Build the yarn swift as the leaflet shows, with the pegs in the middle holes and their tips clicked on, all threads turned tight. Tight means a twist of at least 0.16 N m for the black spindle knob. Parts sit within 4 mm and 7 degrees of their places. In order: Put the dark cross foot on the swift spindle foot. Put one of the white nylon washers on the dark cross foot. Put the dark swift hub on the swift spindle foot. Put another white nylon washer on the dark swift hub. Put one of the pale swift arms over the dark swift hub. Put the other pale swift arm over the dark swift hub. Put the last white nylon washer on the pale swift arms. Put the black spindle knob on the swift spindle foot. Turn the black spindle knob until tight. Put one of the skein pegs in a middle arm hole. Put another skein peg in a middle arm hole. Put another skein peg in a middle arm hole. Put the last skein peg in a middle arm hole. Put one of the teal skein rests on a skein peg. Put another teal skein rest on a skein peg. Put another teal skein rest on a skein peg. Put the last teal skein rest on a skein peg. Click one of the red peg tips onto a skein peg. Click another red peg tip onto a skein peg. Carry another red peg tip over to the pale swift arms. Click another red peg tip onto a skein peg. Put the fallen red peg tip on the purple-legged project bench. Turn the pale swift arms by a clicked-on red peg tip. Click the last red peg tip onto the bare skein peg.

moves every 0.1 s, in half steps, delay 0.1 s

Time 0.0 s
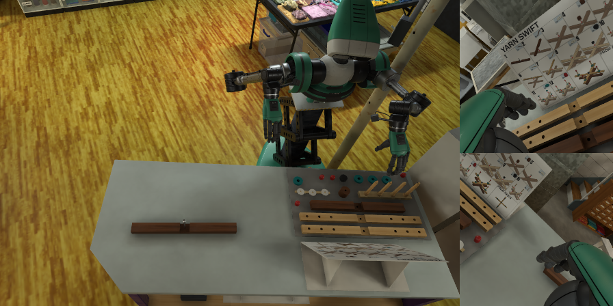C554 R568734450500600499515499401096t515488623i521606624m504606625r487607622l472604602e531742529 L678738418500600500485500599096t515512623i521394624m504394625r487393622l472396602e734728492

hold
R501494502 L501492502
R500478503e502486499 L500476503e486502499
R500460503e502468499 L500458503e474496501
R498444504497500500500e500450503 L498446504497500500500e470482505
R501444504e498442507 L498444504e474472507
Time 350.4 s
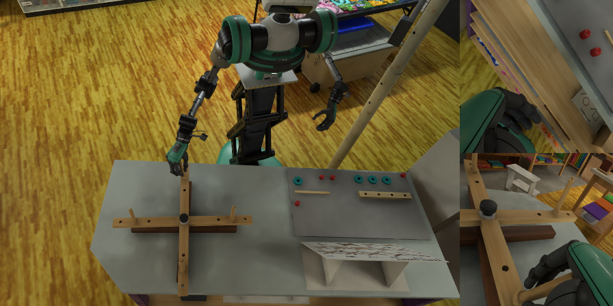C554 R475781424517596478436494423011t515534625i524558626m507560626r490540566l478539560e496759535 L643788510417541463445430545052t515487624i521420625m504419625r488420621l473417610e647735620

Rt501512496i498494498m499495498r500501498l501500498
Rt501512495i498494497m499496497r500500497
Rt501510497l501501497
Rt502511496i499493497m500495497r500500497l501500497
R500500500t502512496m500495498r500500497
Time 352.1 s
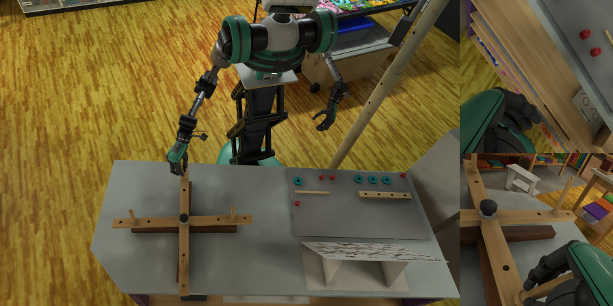C554 R475782424517596478436494423006t515537624i524556625m506558625r490541557l478541552e496759535 L643788510417541463445430545052t515487624i521420625m504419625r488420621l473417610e647735620

R506496492514500509500
R508496491516500512500
R508498491518500514500
R506500489519500515500
R508502491518500514500e484490466
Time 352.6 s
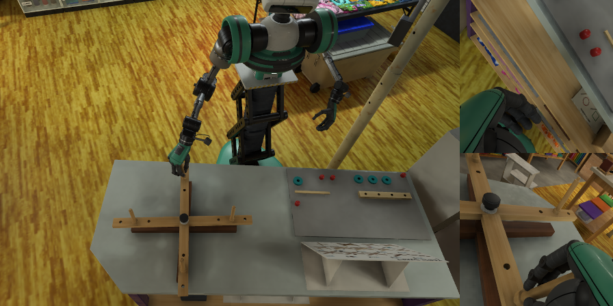C554 R477781423508599490437497423005t515537624i524556625m506558625r490542556l478542551e494758528 L643788510417541463445430545052t515487624i521420625m504419625r488420621l473417610e647735620

R506502492515500511500
R505506496508500506500
R503508500501500504500
R501510502496500501500
R500510503494500500500
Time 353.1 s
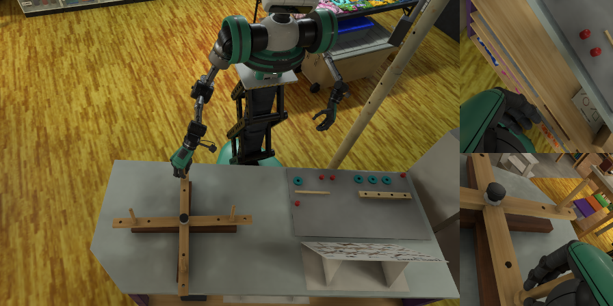C554 R477782422501600498437499423005t515537624i524556625m506558625r490542556l478542551e492757525 L643788510417541463445430545052t515487624i521420625m504419625r488420621l473417610e647735620

R498512504493500498500
R500512503492500499500
R500512503492500499500
R501510504494500500500
R500510503
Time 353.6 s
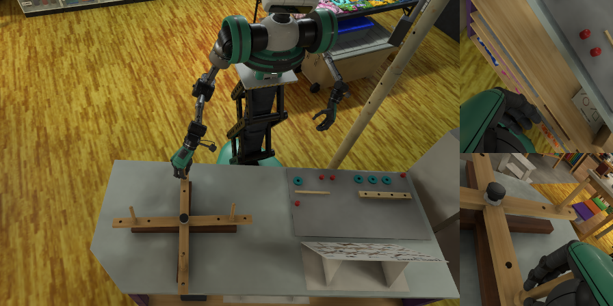C554 R477785422501600492437494423005t515537624i524556625m506558625r490542556l478542551e494758529 L643788510417541463445430545052t515487624i521420625m504419625r488420621l473417610e647735620

R500510500497500500500
R499512498t501514495i498492497m500494497r500501500
R502514499t502516494i498491497m500493497
R500516497t502518494
R500518497
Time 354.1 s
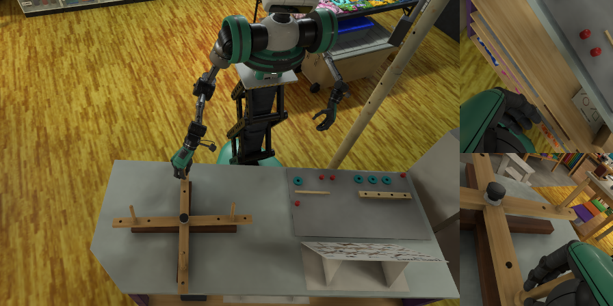C554 R477787423501599489437493423005t514537624i524556625m506557624r490543556l478542551e494759530 L644788510417541463445430545052t515487624i521420625m504419625r488420621l473417610e647735620

R500518497
R502520499t503518493
R502520499
R500522497
R500522497
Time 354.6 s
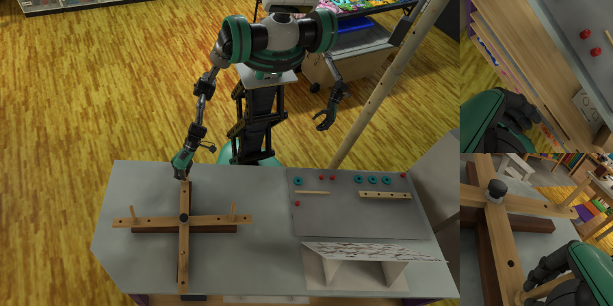C554 R477789422501599489437492423005t514537624i524555625m506557624r490543556l478542551e495759531 L644788510417541463445430545052t515487624i521420625m504419625r488420621l473417610e647735620

R500520497
R499502498500500500500
R499504498502500499500
hold
hold
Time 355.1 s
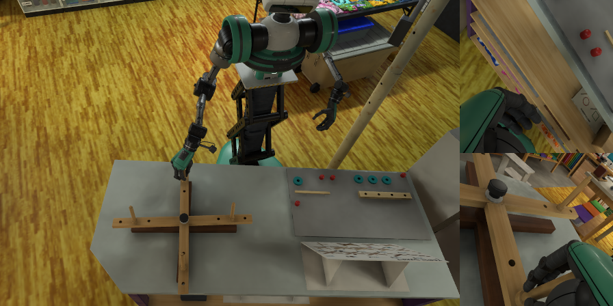C554 R477789422501599489437492423005t514537624i524555625m506558624r490543556l478542551e495759530 L644788510417541463445430545052t515487624i521420625m504419625r488420621l473417610e647735620

hold
R502508499
R502508499
R502506499504500499500
R502500499508500501500
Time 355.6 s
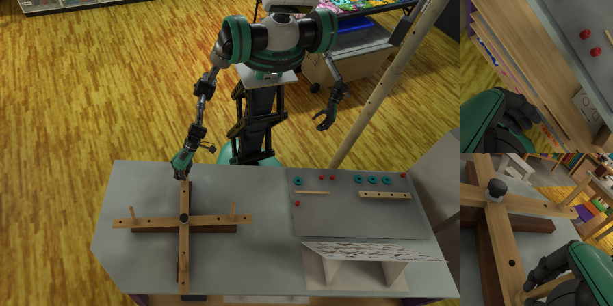C554 R477789422501600490437493423005t514537624i524555625m506558625r490543556l478542551e495759530 L644788510417541463445430545052t515487624i521420625m504419625r488420621l473417610e647735620

R502494496511500501500
R500490494511498501500t504518494m499492496
R500486494511498501500
R502484496510500499500
R500486497
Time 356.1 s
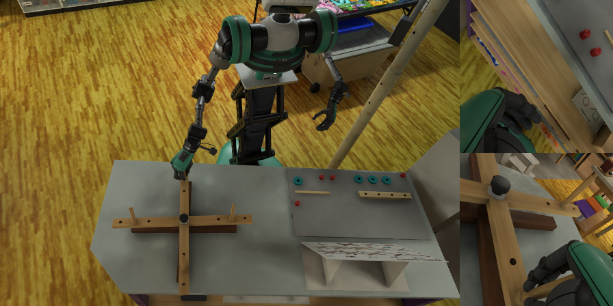C554 R478786422500600499437500422004t514537624i524555625m505558624r490543556l478542551e493758525 L643788510417541463445430545052t515487624i521420625m504419625r488420621l473417610e647735620

R499494498503500500500t504516494
hold
Rt504514495m501493497
Rt503513495i498493497m500494497
Rt501506498i499497499m500497499
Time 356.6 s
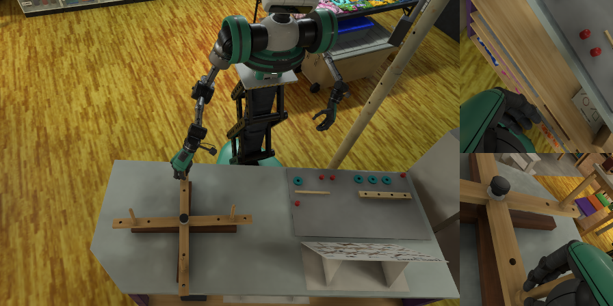C554 R478785421500600500437500422005t515537624i524555625m506558624r490543556l478542551e493757524 L643788510417541463445430545052t515487624i521420625m504419625r488420621l473417610e647735620

R500498500t499500500i499500500m499500500
Rt500499500i500501500m500501500
Rt500499500i500502500m500502500
R500498500t500498500i500502500m500502500
R500494500t500497500i500504500m500504500
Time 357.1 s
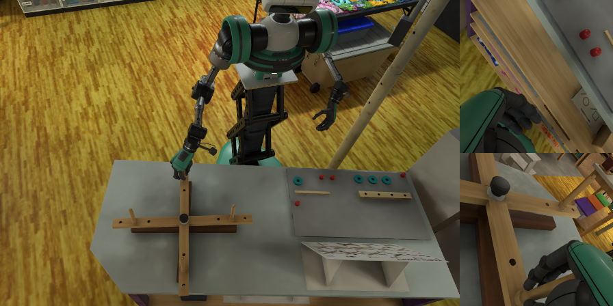C554 R478785421500600501437501422009t514535624i524558625m505560625r490543556l478542551e493757524 L643788510417541463445430545052t515487624i521420625m504419625r488420621l473417610e647735620

R500472500t501490500i500512500m500510500r500498503l500498503
R500442500t501486500i500519499m501515500r500498506l500499503
R500408500t501482500i500519500m501518501r500499504l501498506
R502386499t501483500i500516500m501517500r500499503l501499503
R519390494500492500500m500510500r500500502l501498503
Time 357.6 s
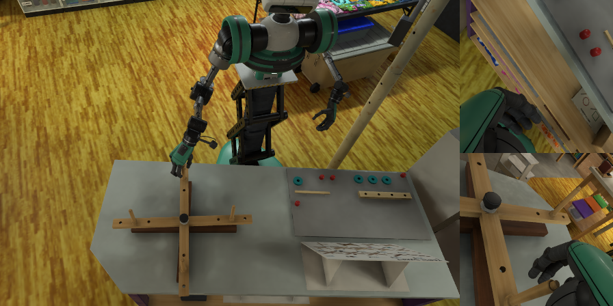C554 R478768421500600500437500422049t515516624i524580625m506580625r490541561l479540556e491755518 L643788510417541463445430545052t515487624i521420625m504419625r488420621l473417610e647735620

R546416489502480499500l501499503
R579460484503466500500r500500502
R603502478500456500500t500499500r500500502l500500502e506500489
R619528475499450498500r500500502e511504498
R624536474499448498500r500500502
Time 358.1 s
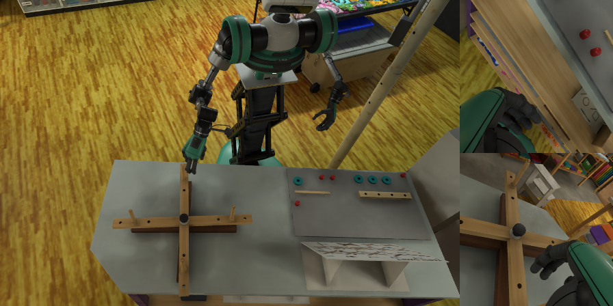C554 R495759418500600501458500409060t515510624i524584625m506584625r490541564l479539559e491753512 L643788510417541463445430545052t515487624i521420625m504419625r488420621l473417610e647735620

R626536477499446498500
R626538480499446498500
R627536487500448497500
R627536493500448497500
R627536503499446498500
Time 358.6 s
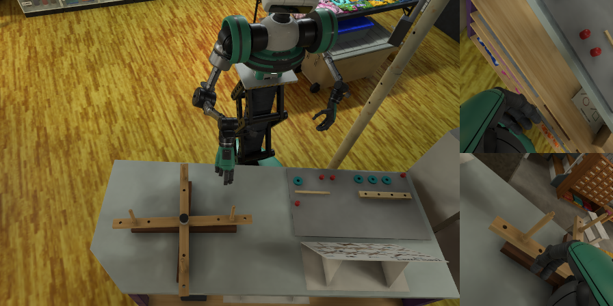C554 R527768414499600501504501400060t515509624i524584625m506584625r490541565l479539559e495754509 L643788510417541463445430545052t515487624i521420625m504419625r488420621l473417610e647735620

R627536508499446498500
R626536517499446498500
R626536519500446497500
R625536524500448497500
R624536526500448497500
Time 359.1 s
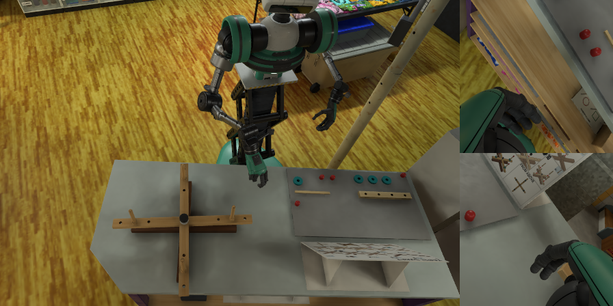C554 R562778418499600501553501415060t515509624i524584625m506584625r490541565l479539559e504755504 L643788510417541463445430545052t515487624i521420625m504419625r488420621l473417610e647735620

R624534532499448498500
R624534535499448498500
R622534536500448497500
R622534539500450497500
R619534539500450497500
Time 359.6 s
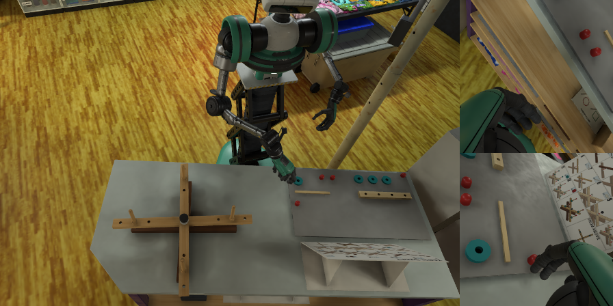C554 R590785426499600500583501444060t515509624i524584625m506584625r490541565l479539559e513755500 L643788510417541463445430545052t515487624i521420625m504419625r488420621l473417610e647735620

R614532541500452497500e548484466
R591524534500462497500e532480464
R564518524499474498500e519480467
R535510512499486498500e510486481
Re503494492
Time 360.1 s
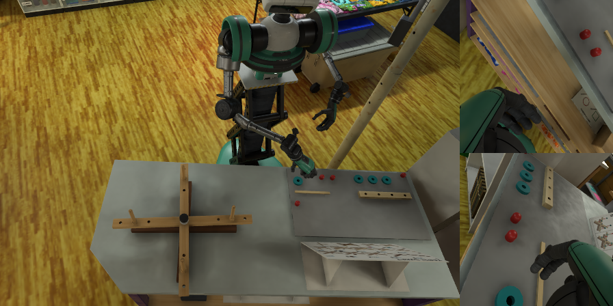C554 R613792435499600500596501474060t515509624i524584625m506584625r490541565l479539559e523751492 L644788510417541463445430545052t515487624i521420625m504419625r488420621l473417610e647735620

R501502502
R500502500502500499500
R500500500
hold
R500500500
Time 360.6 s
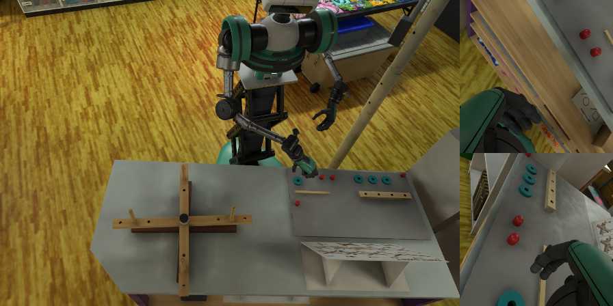C554 R613792435500600500597500475060t515509624i524584625m506584625r490541565l479539559e524750491 L644788510417541463445430545052t515487624i521420625m504419625r488420621l473417610e647735620

R497514500
R496532498
R496550498e494500500
R497560497e492496494
R497556497e497498497
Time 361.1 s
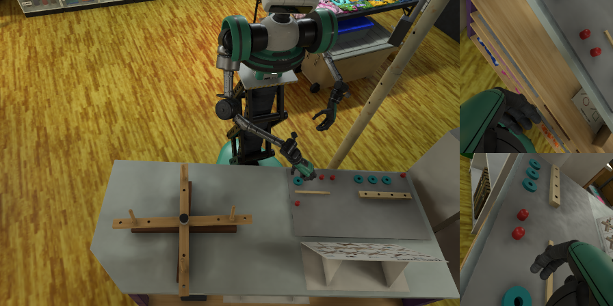C554 R613801435500600500597500475060t515509624i524584625m506584625r490541565l479539559e523750491 L643788510417541463445430545052t515487624i521420625m504419625r488420621l473417610e647735620

R499540498
R500520500
hold
hold
R500500500
hold
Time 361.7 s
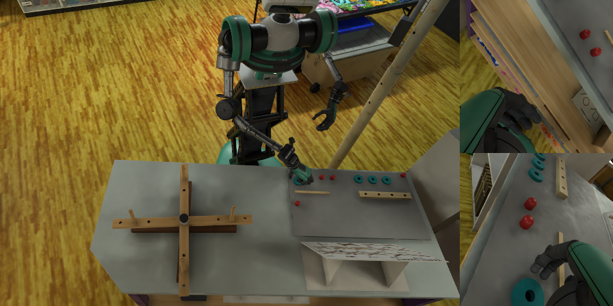C554 R613807435500600500597500475060t515509624i524584625m506584625r490541565l479539559e524750491 L643788510417541463445430545052t515487624i521420625m504419625r488420621l473417610e647735620

R500502500
R501506502
R501510502
R500510500
R499510498
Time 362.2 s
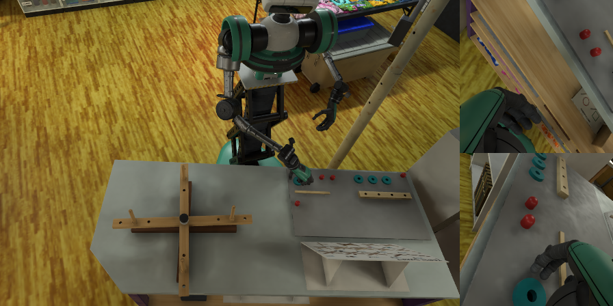C554 R613808435500600500597500475060t515509624i524584625m506584625r490541565l479539559e524751491 L643788510417541463445430545052t515487624i521420625m504419625r488420621l473417610e647735620

R500500500
hold
hold
R499500498
hold
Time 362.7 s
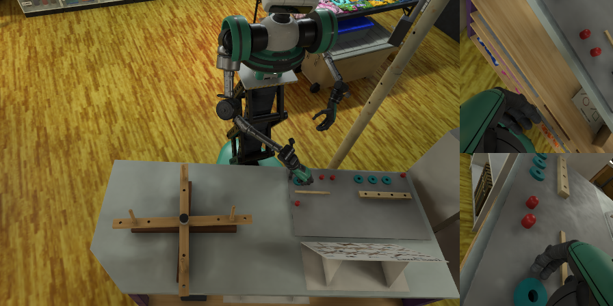C554 R613808435500600500597500475060t515509624i524584625m506584625r490541565l479539559e525751491 L644788510417541463445430545052t515487624i521420625m504419625r488420621l473417610e647735620

hold
R498498501498500501500t500501500i500498500m500499500
Rt500505500i500495500m500495500
R500500500
Rt500505500i500495500m500495500
R500500500t500504500i500495500m500495500
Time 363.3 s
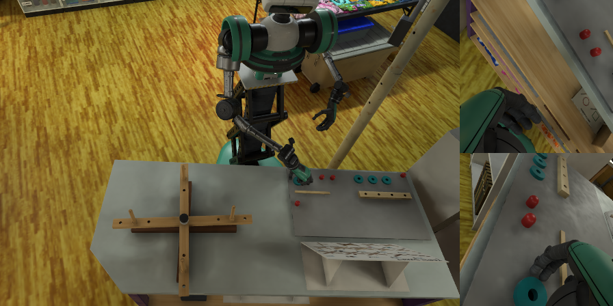C554 R613808435500600499597500475052t515513624i524580625m506580625r490541565l479539559e524751491 L643788510417541463445430545052t515487624i521420625m504419625r488420621l473417610e647735620

Rt500504500i500495500
Rt500504500i500495500m500495500
Rt500504500i500495500m500496500
Rt500504500i500495500m500496500
Rt500499500i499495500m500495500
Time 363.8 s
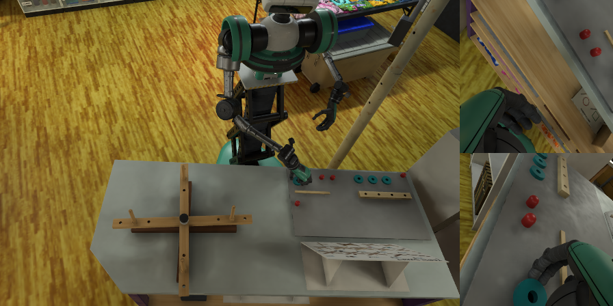C554 R613808435500600499597500475040t515518625i524573625m506573625r490541565l479539559e524751491 L643788510417541463445430545052t515487624i521420625m504419625r488420621l473417610e647735620

Rt500503500i499499500m500499500
Rt500511498i499496499m500497499r500500498l500501498
R499498498t501519496i499494498m500495498r500500497l501500497
R499488498t501518496
R497464500t501518496i499491498m500491497r500500497l501501498
R486440499500504500500t501517497r500500497l500500498
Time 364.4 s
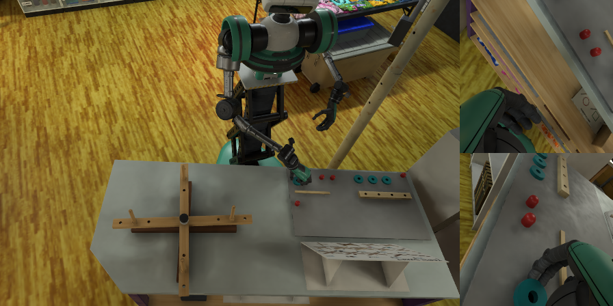C554 R612807435500600499597500475038t515520624i524573625m506573625r490541563l479539556e523750491 L643788510417541463445430545052t515487624i521420625m504419625r488420621l473417610e647735620

R451434495500514500500i499490498l500500498
R411440493500524500500m500491498r499500497l500500498
R387450493500530500500
R381454492502532499500r500501497l500501498
R382456490503534500500
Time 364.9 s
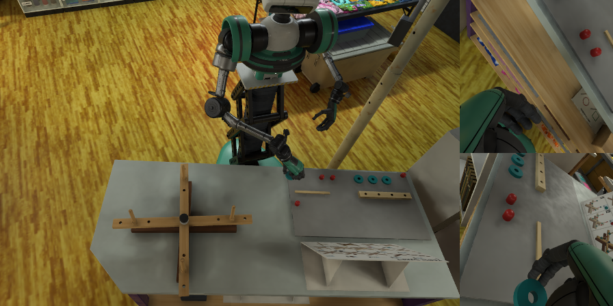C554 R594792433500600499591499458038t515520624i524572625m506572625r490541559l479540554e504750495 L643788510417541463445430545052t515487624i521420625m504419625r488420621l473417610e647735620

R382456490501534502500
R382456490501532502500r500501498l500501499
R382456490500532500500
R380456488500532500500
R379458489501534502500
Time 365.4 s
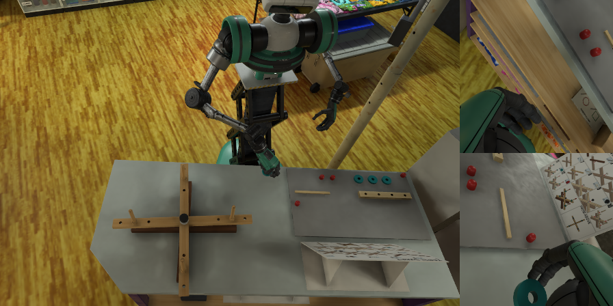C554 R567782430500600499577499436038t515520624i524572625m506572625r490542556l478541552e487746502 L644788510417541463445430545052t515487624i521420625m504419625r488420621l473417610e647735620

R380458491501534502500e435466538
R382456490501532502500e442464540
R382456490501532502500
R382456490501532502500
R382458490500532500500
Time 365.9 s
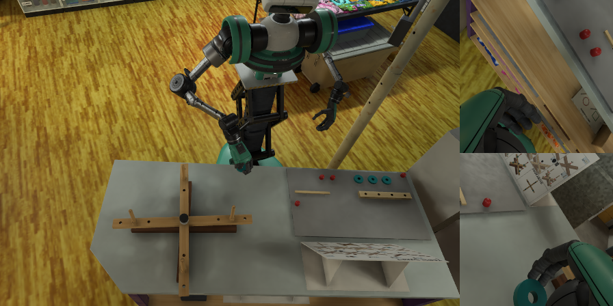C554 R537770427500600499556499417038t515520624i524572625m506572625r490542556l478541551e470737511 L643788510417541463445430545052t515487624i521420625m504419625r488420621l473417610e647735620

R382456490500532500500
R382456490501534502500e481486536
R380456488501534502500
R380458488503534500500
R382458490501532502500
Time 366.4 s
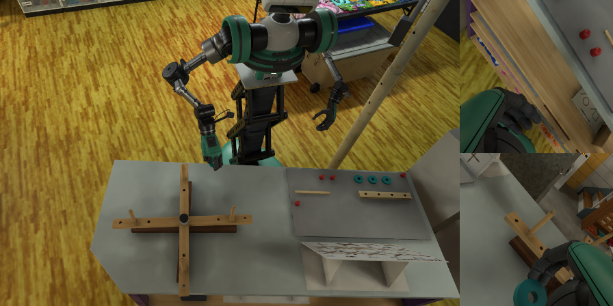C554 R507759424500600499530499405038t515520624i524572625m506572625r490542556l478541551e462731521 L643788510417541463445430545052t515487624i521420625m504419625r488420621l473417610e647735620

R384460490501532502500
R391462492500530500500
R416470492500524500500
R444480496501516502500
R473490497501508502500
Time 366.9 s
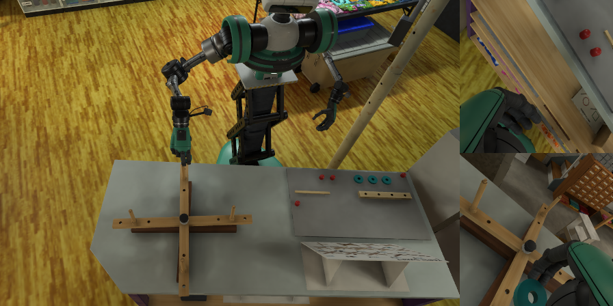C554 R478749421500600499503499400037t515520624i524572625m506572625r490542556l478541551e461729523 L643788510417541463445430545052t515487624i521420625m504419625r488420621l473417610e647735620

hold
hold
R500500500
R500502500498500501500
R501512502494500500500
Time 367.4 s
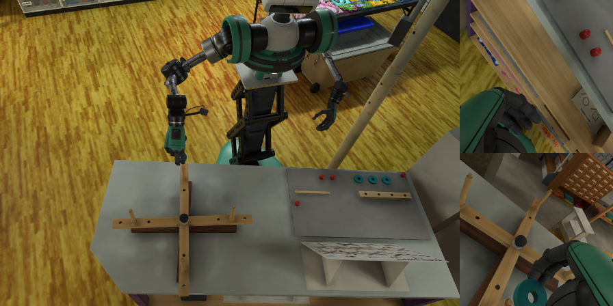C554 R476748421500600500501500400037t515520624i524572625m506572625r490542556l478541551e461729523 L643788510417541463445430545052t515487624i521420625m504419625r488420621l473417610e647735620

R503522503489500499500
R505534506483500499500
R508540506480500502500
R507542505484500500500
R503536503490500501500
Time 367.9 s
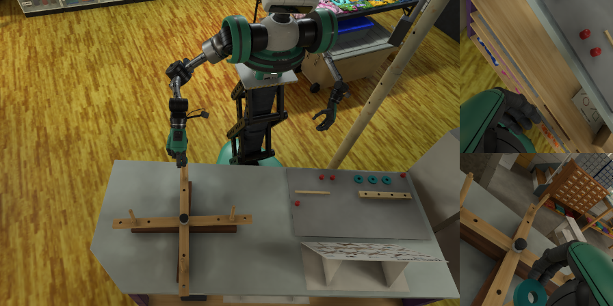C554 R477756421500599486501486401037t515520624i524572625m506572625r490542556l478541551e466737532 L643788510417541463445430545052t515487624i521420625m504419625r488420621l473417610e647735620

R501526502
R500520500
R500514500
R500512500
R502510499504500499500
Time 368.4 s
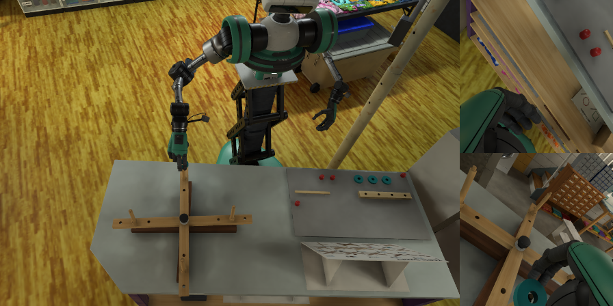C554 R477761421500599485501485401037t515520624i524572625m506572625r490542556l478541551e467739534 L643788510417541463445430545052t515487624i521420625m504419625r488420621l473417610e647735620

R500508497510500499500
R500506494517500501500
R499508493520500501500
R499508493517500501500
R500508497511500501500
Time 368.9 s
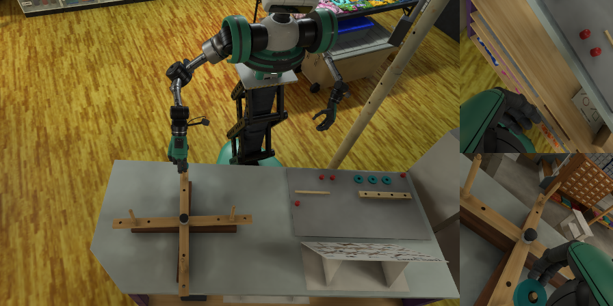C554 R477764420499600497501497400037t515520624i524572625m506572625r490542556l478541551e465736527 L643788510417541463445430545052t515487624i521420625m504419625r488420621l473417610e647735620

R500504500t502517496i499492499m499491497r499501500l500501499
hold
hold
hold
R502516499t500511498i500494499m500494498
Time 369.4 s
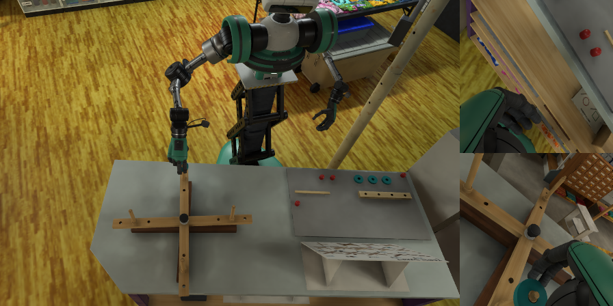C554 R477764421499600499501500400037t517520624i524572625m505572625r490543556l478542551e464735526 L643788510417541463445430545052t515487624i521420625m504419625r488420621l473417610e647735620

R503528500t499511498
R508524501
R520508501
R537500500e498498494
R554500501
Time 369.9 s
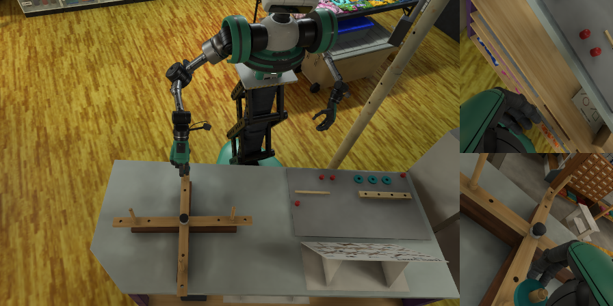C554 R481768421499600499501499400037t516520624i525572625m505573625r490543556l478542551e465736527 L643788510417541463445430545052t515487624i521420625m504419625r488420621l473417610e647735620

R570500495
R582498487
R591500476
R596500464m501493498
R597500450
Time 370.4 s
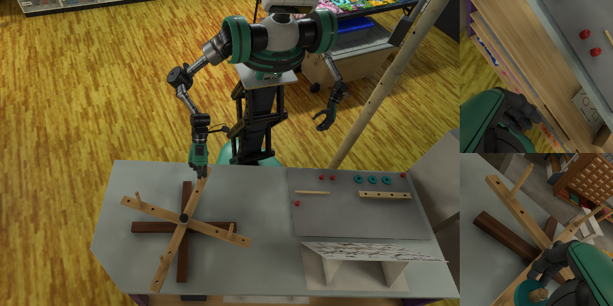C554 R500769418499600499501499400037t516520624i525572625m505573625r490543556l478542551e467737521 L643788510417541463445430545052t515487624i521420625m504419625r488420621l473417610e647735620

R593500437t500513498i499494499m501492498
R587500426500500500500t500515497i498493498
R578500416t500517496i498492498m500491497
R564500409i499494499m500490497
R553498406t500517496m500489496
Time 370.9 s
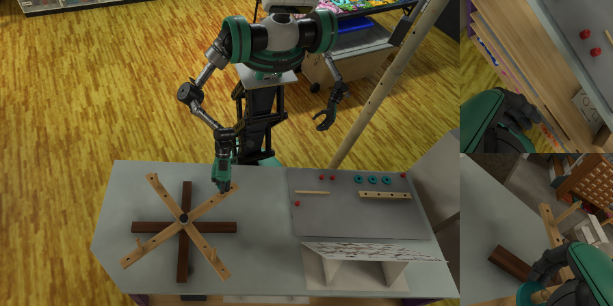C554 R522769400499600500501500400035t515521624i524569625m506573625r490543556l478542551e481740499 L643788510417541463445430545052t515487624i521420625m504419625r488420621l473417610e647735620

R537498409
R525498414
R513500427
R505500439
R501502456
